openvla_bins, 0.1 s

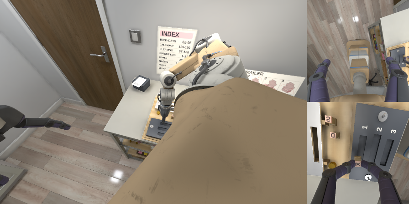R 66 113 714, 0 64 77, -17 76 -63, 8, tips 0 -12 145, 0 13 146. L -289 119 279, 0 64 77, 50 -66 56, 126, tips 0 75 146, 0 -74 147. Base. Head -60 50. Camera 699, 0 -64 -77

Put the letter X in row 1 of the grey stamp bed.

127 128 128 128 129 130 0 128 128 128 128 128 128 129 128 128 128 128 128 255 128 128 128 128 128 128 128 128 128 128 128
